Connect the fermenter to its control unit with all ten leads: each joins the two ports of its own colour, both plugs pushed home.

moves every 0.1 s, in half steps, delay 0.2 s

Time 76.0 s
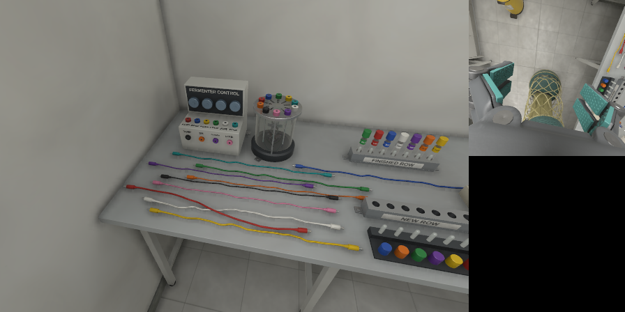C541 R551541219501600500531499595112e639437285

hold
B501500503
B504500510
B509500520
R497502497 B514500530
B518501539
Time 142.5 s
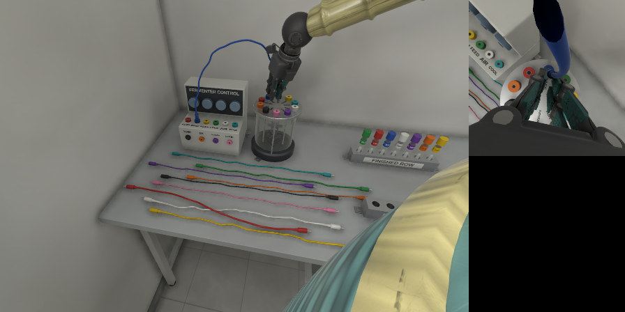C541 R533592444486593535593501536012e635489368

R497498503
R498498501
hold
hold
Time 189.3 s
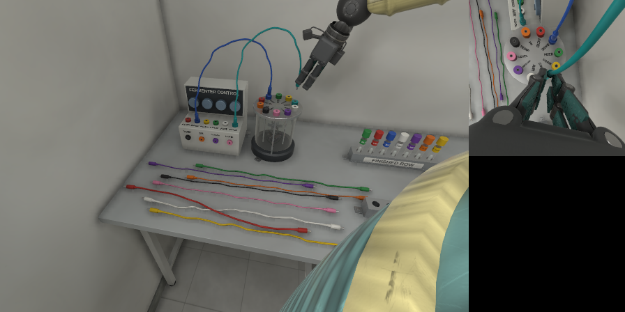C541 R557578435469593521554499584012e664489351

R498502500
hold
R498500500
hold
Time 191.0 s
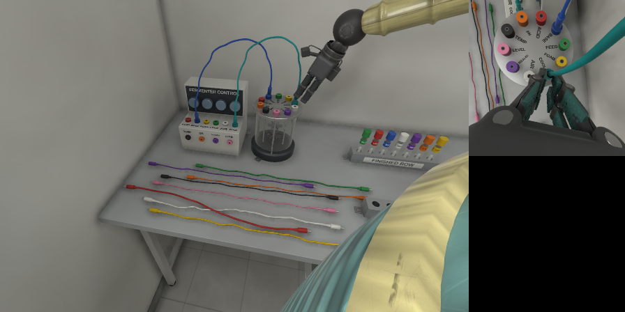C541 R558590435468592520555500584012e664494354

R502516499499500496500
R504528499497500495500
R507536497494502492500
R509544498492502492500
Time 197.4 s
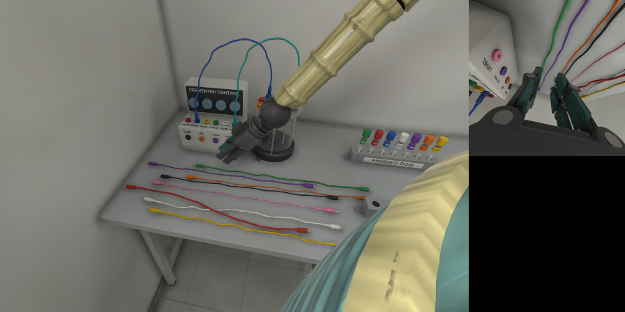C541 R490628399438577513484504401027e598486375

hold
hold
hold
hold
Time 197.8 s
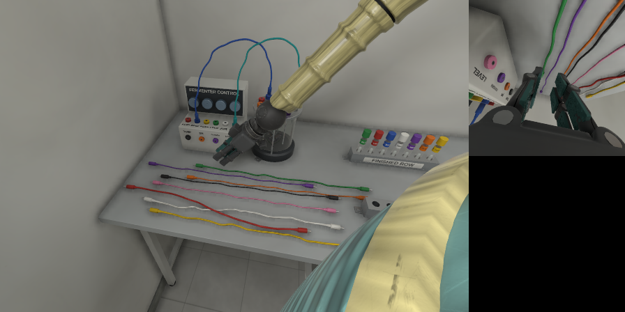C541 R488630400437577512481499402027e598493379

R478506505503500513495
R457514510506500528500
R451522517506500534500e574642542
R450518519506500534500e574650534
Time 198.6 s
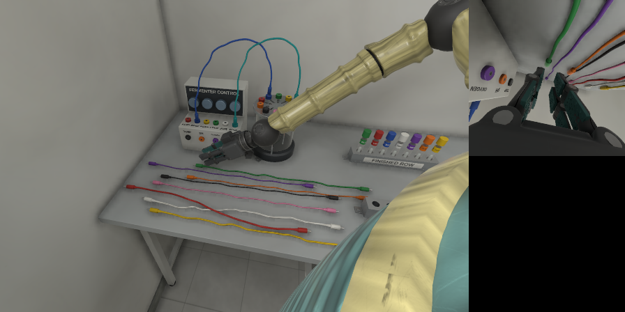C541 R473635405417553515482500402022e614527388

R479524510504500517500
R494526507502500509500
R499522504
R500520500
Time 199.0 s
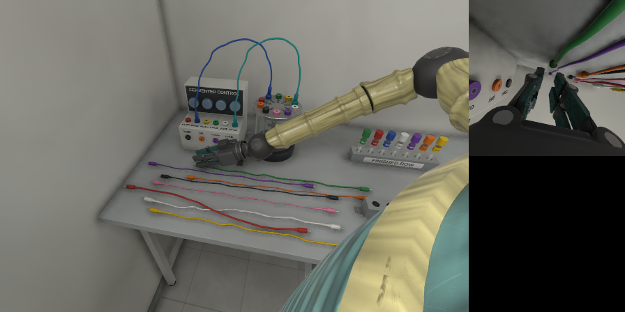C541 R467640408409539517482500402022e621555388

R499510498
hold
hold
hold
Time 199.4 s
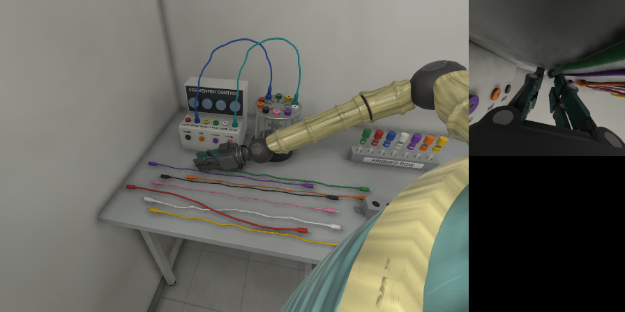C541 R467644408409538517482500402022e623562387

R500502500
R498504500
hold
hold
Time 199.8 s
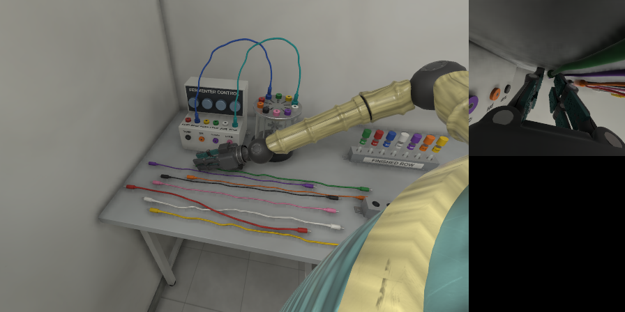C541 R467644408409538517482500402022e623562387

R498504500500500500490
R500504500500500500490
R500504500500500500490
R500504502500500500493
R500504502500500500493
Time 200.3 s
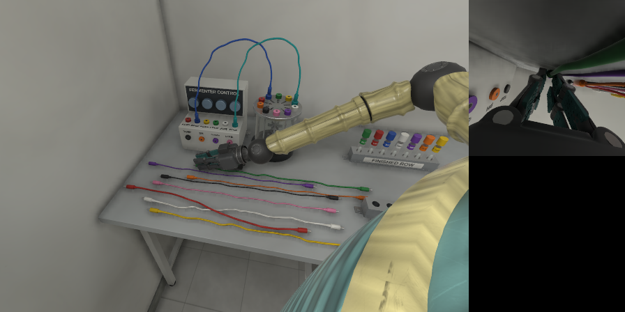C541 R467644407409537517482500402013e623563387

R500504500500500500494
hold
hold
hold
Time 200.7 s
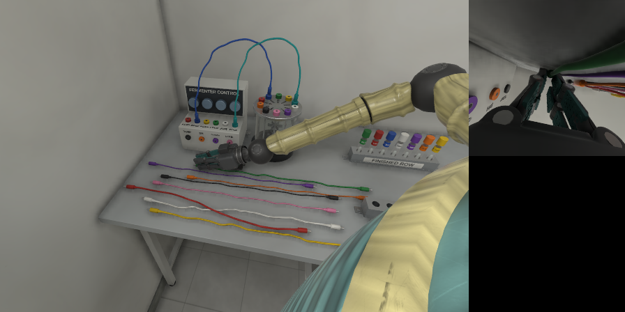C541 R467644407409537517482500402012e624564387

hold
R498478500500500498500e486452507
R499452496503500495500e477408511
R496444483509500490500
R495454470514498485500
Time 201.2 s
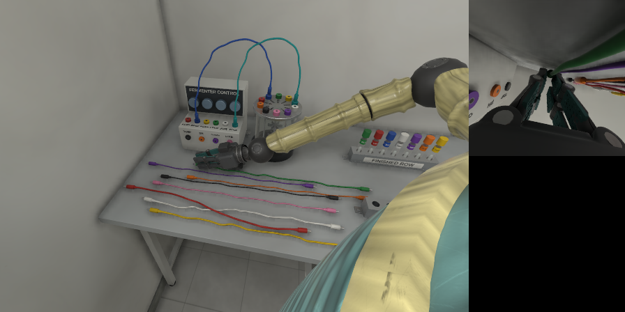C541 R467641408409537517482501402012e623560388

R495458468517498481500
R496458464519498478500
R495456460522496476500
R494452455524494477500
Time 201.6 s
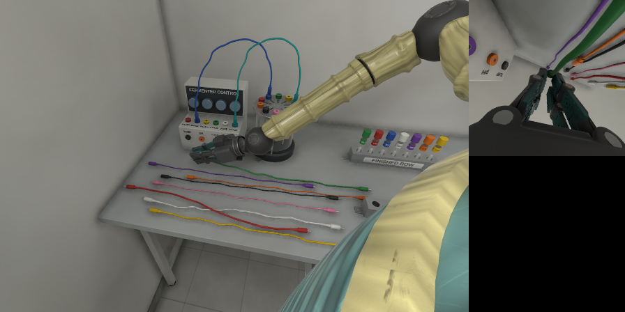C541 R466631401413545520484513402012e611533389

R493450451526490475500
R493448451527488473500
R492446453524484475500
R495448460522482474500e414378419
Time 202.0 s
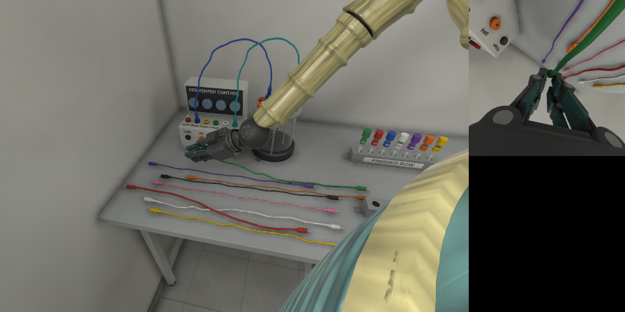C541 R465620391420555525494534406012e590500382

R497450467522482474500
R497450477522480474500
R498450483520480474500
R501452494518480473500
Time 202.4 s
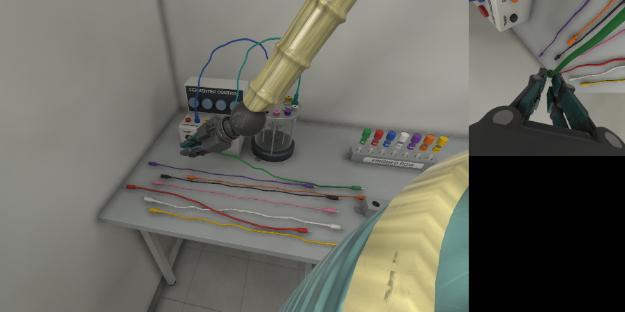C541 R465609383428565525514549414012e572473365

R504452501518478473500
R504452509517478473500
R505454515517480473500
R507456524517480473500
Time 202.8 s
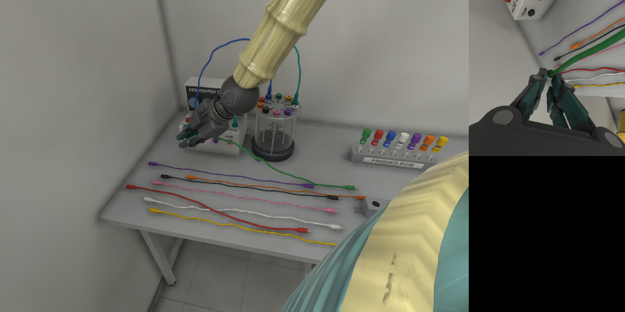C541 R465598382438574524537556426012e563456348

R508456528517478473500
R508458535517478473500
R511458542515478473500
R510458545513480472500
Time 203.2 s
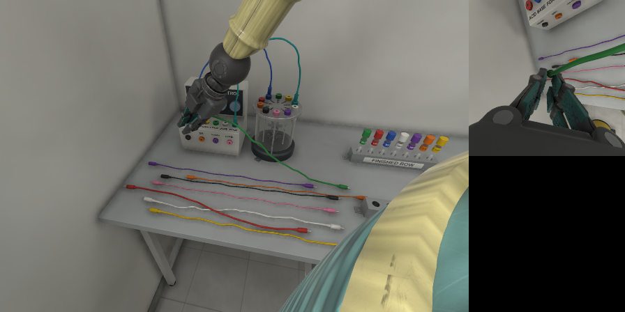C541 R467588388450583525560554441012e561448337

R512460548513480472500e507496496
R512462548511482470500e500498498
R512464548512484468500e491500496
R510468545510484467500e477502493
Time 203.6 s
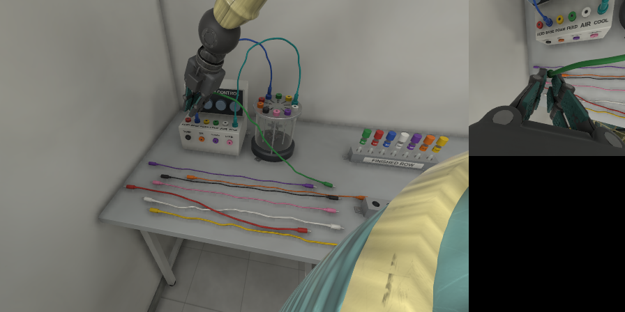C541 R470579398464589526579544457012e563445335

R510472545510486465500e467504492
R512478548510488465500
R513488552510488465500
R513506558510486467500
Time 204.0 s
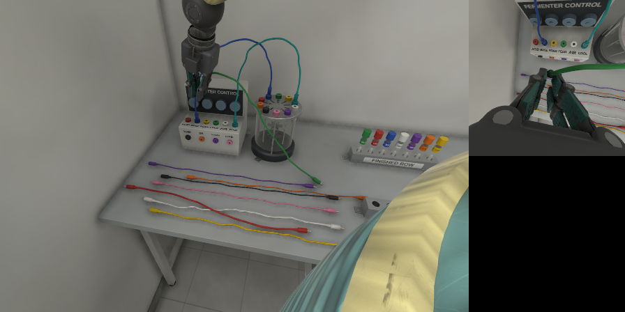C541 R473572408484594530592525469012e560446334

R514524563510486467500
R513550560508490475500
R511572552506494485500e454550532
R509586543e464552539
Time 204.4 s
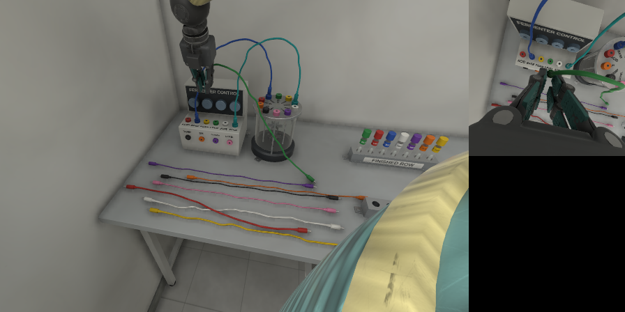C541 R476575421504594535598504480012e550451336

R510592537e468552540
R507584532e473550535
R504572526502500500500e477544530
R503548515e485528519
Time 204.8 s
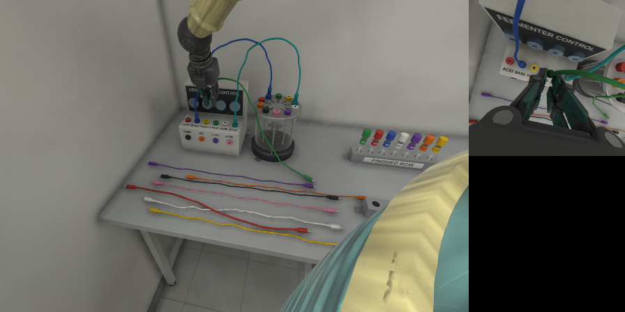C541 R478593431508593536598499481012e541462345

hold
hold
hold
hold
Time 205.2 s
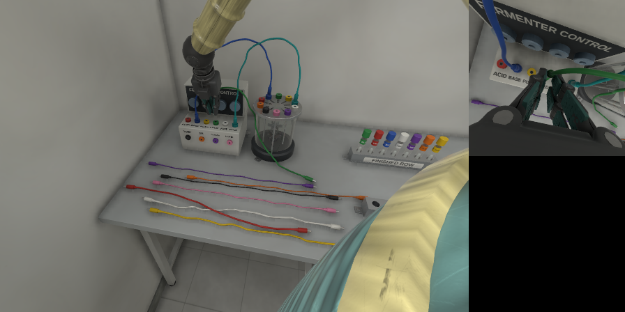C541 R479601434507593537598500481012e538469349

hold
R499520498
R499538496
R499542496500502500500
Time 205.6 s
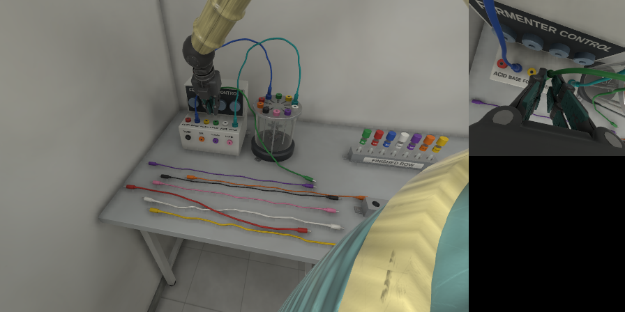C541 R479601434507593537598500481012e538469349

R500534498
R500526498
R500518498
R500516500
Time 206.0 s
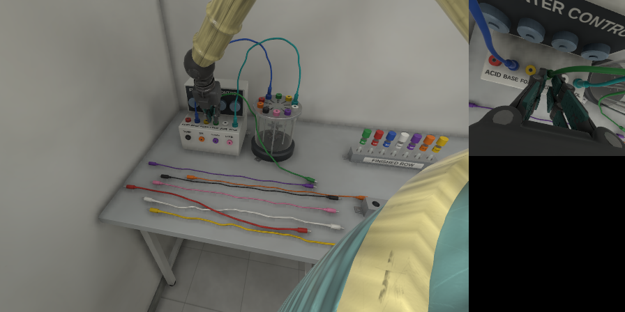C541 R479610433508593537598500481012e534473350

R500514500
hold
R500508500
hold
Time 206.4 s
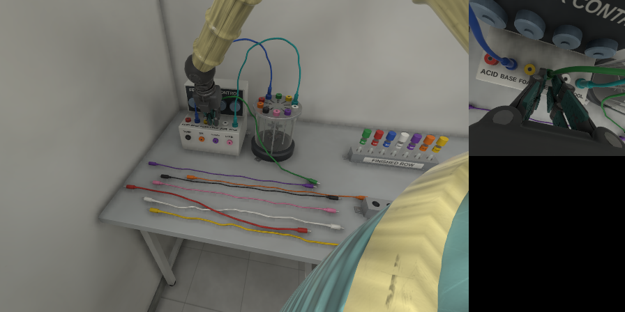C541 R479613433508592537598500480012e532475350

hold
hold
R500514500496500501500
R500524498
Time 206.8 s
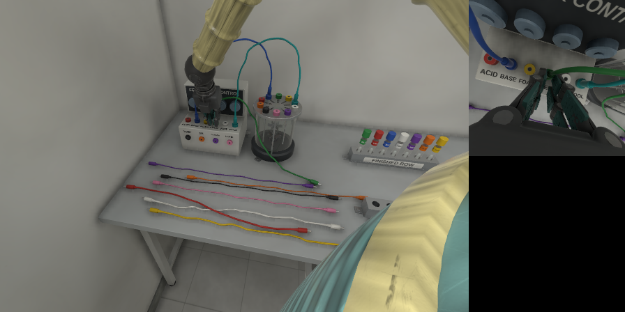C541 R479613433508592537598500480012e532475350

R500532498494498501500e511522523
R499538496492498500500e516526528
hold
R501532496492500500500
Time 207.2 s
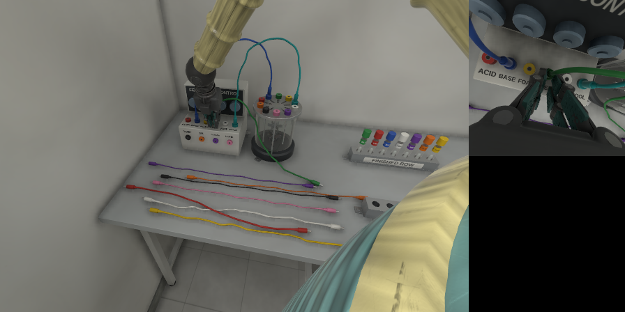C541 R479614434507593537598500481013e532476351

hold
hold
R500514498496500501500
R500500500498500500500
R500498500
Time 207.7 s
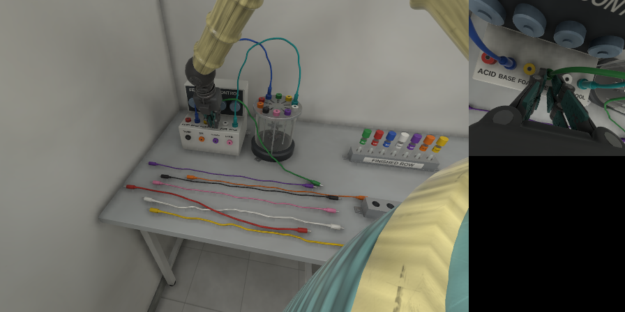C541 R479614433507593537598500481012e532476352

R500498500500500502500
hold
hold
R500498500500500500514
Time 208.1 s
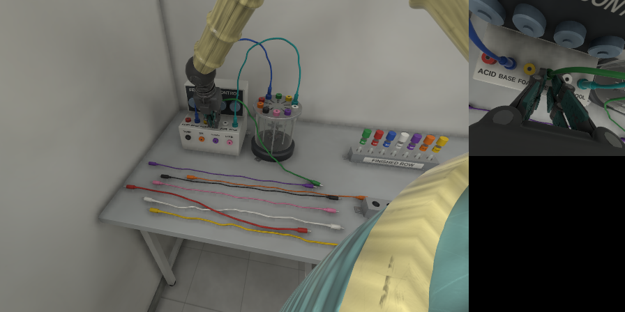C541 R479614434507593536598500481012e533476351

hold
hold
hold
R499498496
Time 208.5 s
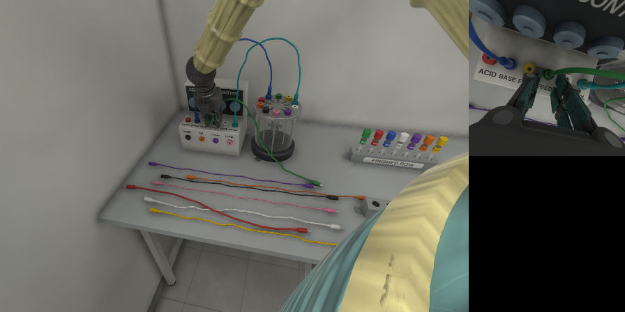C541 R479614434507593536598500481026e533476351

R496482483
R493462470
R493436461e514452466
R493418461e525442463
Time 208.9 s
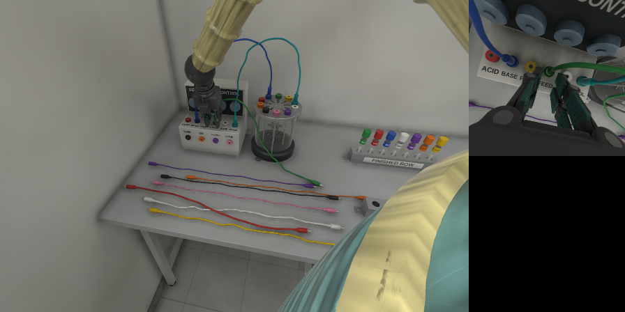C541 R478612431507593536598500481027e533474350

R494406464e530440460
R494404462e532442458
R497406452499498496500e537444457
R503412443496496493500e537446457
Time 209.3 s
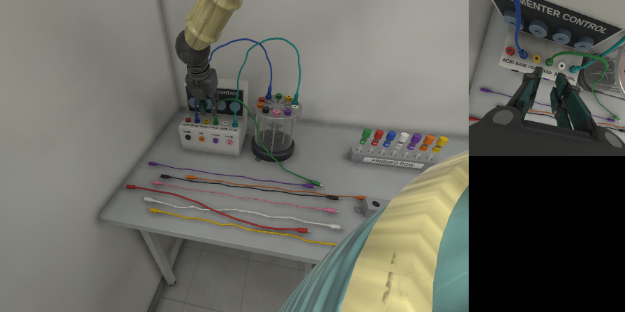C541 R477593423507593537598501481027e537462341

R519432428489494487500e536454461
R532458417486490480500e532462468
R541490413484486474500e521476480
R547512412480484471500e513486489
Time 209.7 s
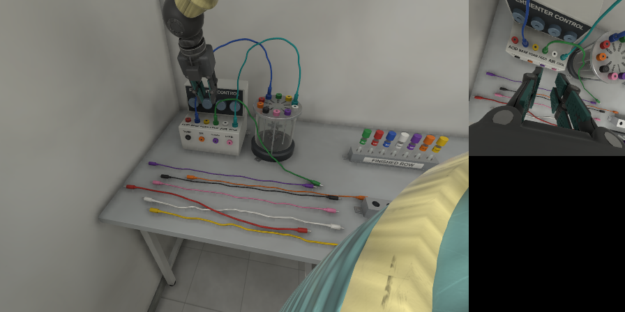C541 R479576409512594533599492485027e545450331

R550530415480482473500e506494493
R552538416482480473500e501496496
R557540415482480473500e499498498
R555540412481478475500e499500498
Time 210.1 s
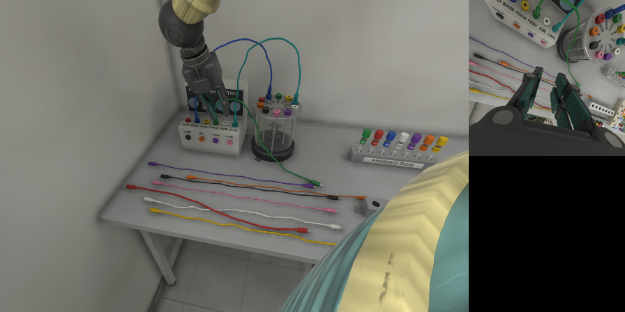C541 R489580390527593523596472500027e548446327

R555542414482478479500e500500498
R557542415482476481500e503500503
R558542419479474483500e506504510
R559544423479474485500e509508516
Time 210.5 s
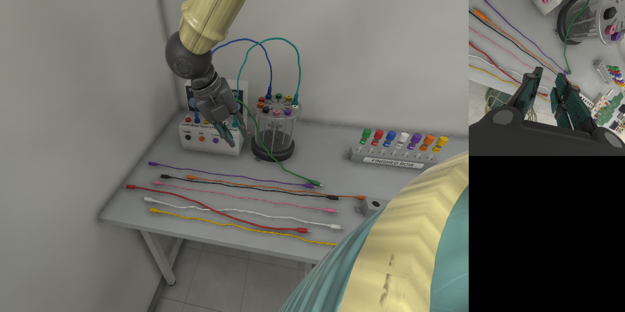C541 R501588371539590518588458520027e548445326

R558546433478474487500e509512525
R558546444476474486500e507518532
R555546457476474486500e507524539
R554546471478474489500e508528545
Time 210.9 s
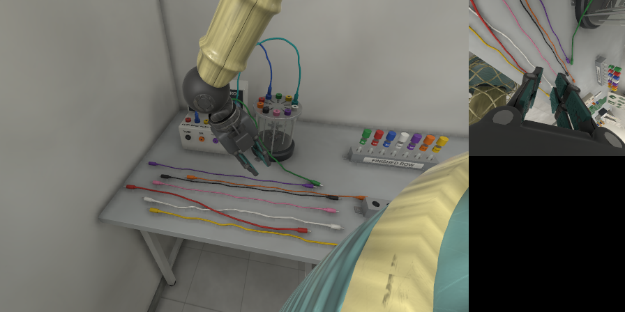C541 R514598356546588513577454544027e549446328

R554544490478474489500e513532550
R552544504476474488500
R550544524476474490500
R547542544475474492500
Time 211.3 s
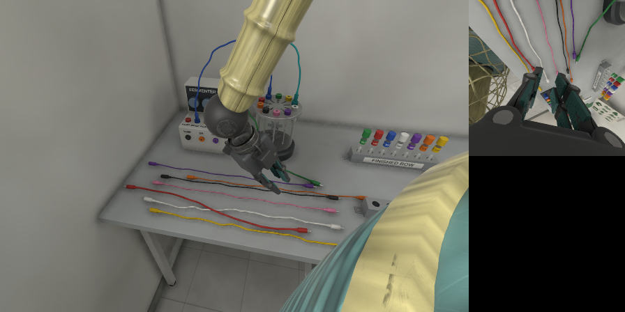C541 R526608351552585508561457567027e551452338

R543542563475476492500e544554574
R541540579475478494500
R539538589474482496500
R536536593472484496500
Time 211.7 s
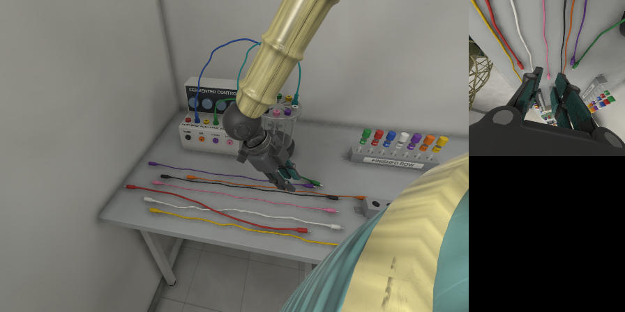C541 R536618362556583501544469584027e558462353

R534536592472484496500e553570564
R535536590472486496500e550572559
R531532579474490496500e536566547
R524524563479492495500e522556536
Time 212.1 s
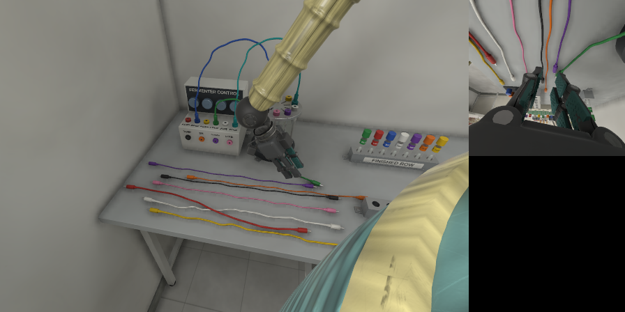C541 R545626382559580489533488594027e571477368

R512512536488494497500e510530519
hold
hold
hold
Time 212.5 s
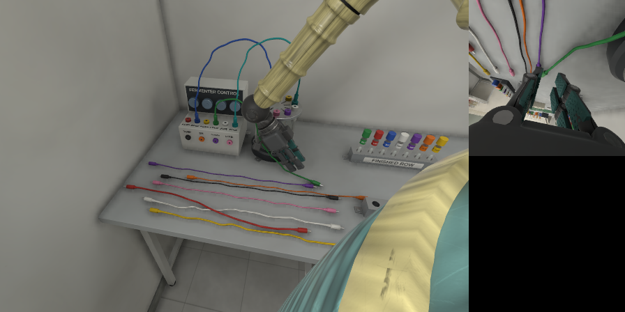C541 R549631394562577481528501596027e577489376

hold
hold
hold
R498498500
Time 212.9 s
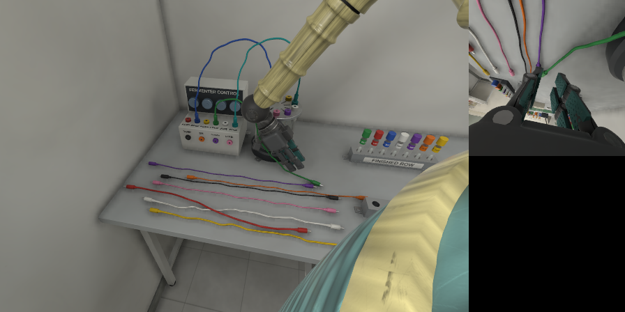C541 R549630393562577482528500596027e577488376

hold
hold
R500498500
hold
R506500499503506505500
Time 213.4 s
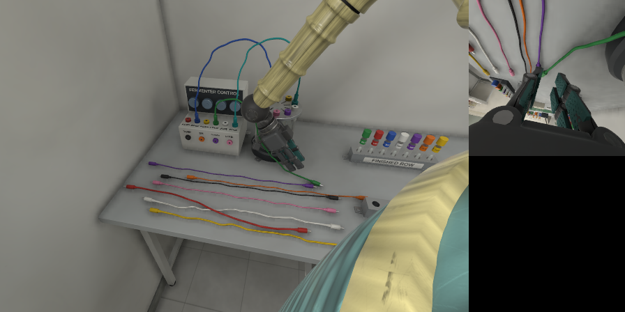C541 R549630393562577482528500596027e577488375

R519504496509514516500
R530506495511518525500
R534506494512520527500
R532504495512520527500
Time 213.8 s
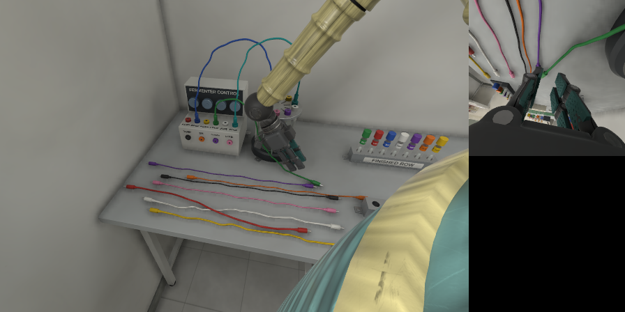C541 R551630393556580481533499594027e582486375

R530504495513520525500e594484485
R530508495515520526500e592490484
R530516495514520528500
R524526495509516523500
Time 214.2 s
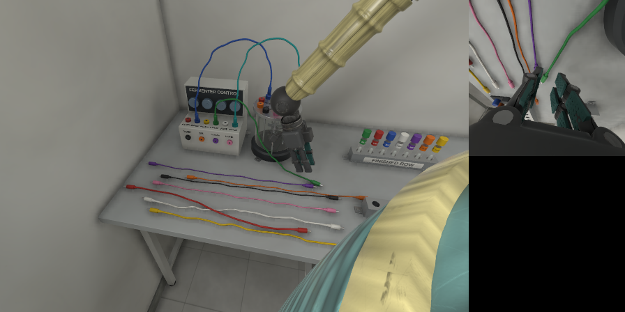C541 R558632392536592483547498588027e602482373

R513538495505510513500
R508544502
R506540508
R512528517
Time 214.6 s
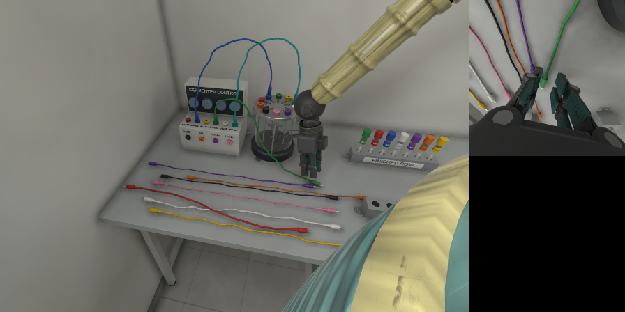C541 R563638391519597487557500582027e615483371

R520512529e519518506
R523498532e531508499
R522490528502500500500e524500493
R500502500500500500500
